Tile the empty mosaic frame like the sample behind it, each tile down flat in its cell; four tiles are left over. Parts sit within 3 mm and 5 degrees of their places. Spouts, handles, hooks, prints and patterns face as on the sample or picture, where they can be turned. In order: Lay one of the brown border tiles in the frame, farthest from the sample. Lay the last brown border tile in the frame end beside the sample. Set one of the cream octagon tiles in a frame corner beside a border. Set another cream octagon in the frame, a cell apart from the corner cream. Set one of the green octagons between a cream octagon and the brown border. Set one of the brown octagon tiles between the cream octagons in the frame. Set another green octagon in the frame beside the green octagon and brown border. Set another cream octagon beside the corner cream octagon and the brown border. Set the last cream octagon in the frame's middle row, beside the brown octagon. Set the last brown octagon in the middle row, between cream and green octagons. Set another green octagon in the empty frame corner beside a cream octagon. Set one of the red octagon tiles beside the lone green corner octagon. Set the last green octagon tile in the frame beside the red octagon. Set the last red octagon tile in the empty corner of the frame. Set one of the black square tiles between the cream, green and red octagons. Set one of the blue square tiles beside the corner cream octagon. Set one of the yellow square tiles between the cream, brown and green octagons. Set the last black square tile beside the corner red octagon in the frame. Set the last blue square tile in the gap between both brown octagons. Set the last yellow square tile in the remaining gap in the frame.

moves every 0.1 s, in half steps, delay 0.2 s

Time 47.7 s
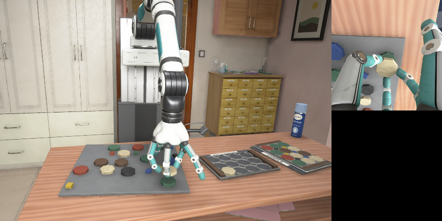C515 R510587417500600500431500428042t500471646i597468641m517524647r483524646l399468639e491453488

R583498535500464500500
R583498535500464500500
R585498536501464498500
R585498536501464498500
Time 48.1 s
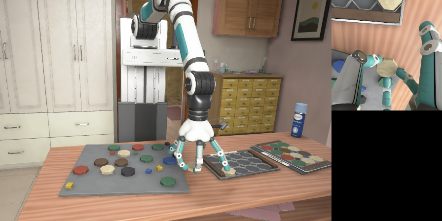C515 R529587425499600500454500411042t500471646i595469642m517524647r483524646l398467639e502451492

R583496535500464500500
R583496535500464500500
R584498533501464498500
R584500533501464498500
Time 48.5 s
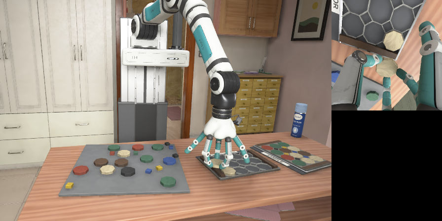C515 R551587433499600500483500401042t500471646i595469642m517524647r483524646l398467639e515453497

R583502535501464498500
R583506535498462499500
R575510530498464499500
R560512527501466498500
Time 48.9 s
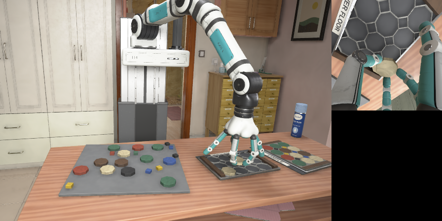C515 R567588440500600500508500400042t500471646i595469642m517524647r483524646l398467639e522456501

R544510519501470498500
R527508512500478500500
R511502508
R502498505499498497500
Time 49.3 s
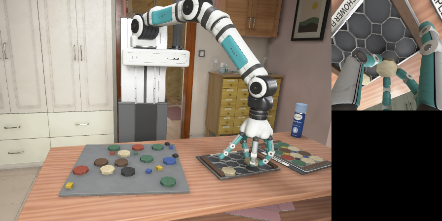C515 R580591444500600500532500405042t500471646i595469642m517524647r483524646l398467639e529462504

hold
hold
R497508501
R497518501
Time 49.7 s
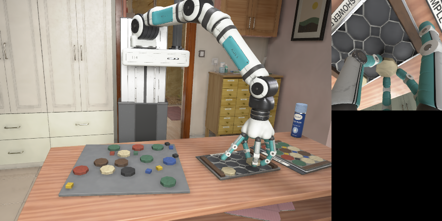C515 R581591445500600500535500406042t500471646i595469642m517524647r483524646l398467639e530463505

R497518501
R497512501
R497508501m496496498r503496499
R497504501t500503499m497497498r502497499l499499499
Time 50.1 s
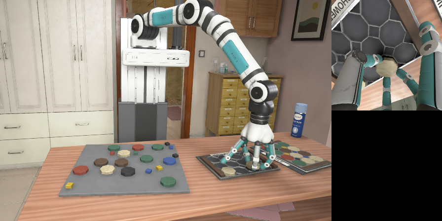C515 R581595445500600500535500406042t500471646i595469642m517524647r483524646l398467639e530466505

Rt500501500m499499500r501499500
Rt500500499m501500500r500501500l499500500
Rt500500499m501501500
Rt500499500r499501500
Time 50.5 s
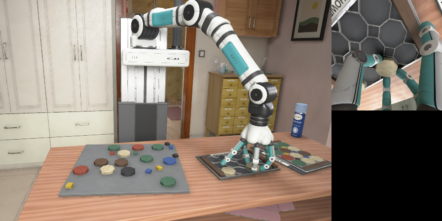C515 R581596445501600500535500406043t500470647i595469642m517524647r483524646l399467639e530467504

Rt500499500m501502500r499502500
R499496502l501500501
R499488502
R496476500t500499500i503499498m502502500r498502500l498499499
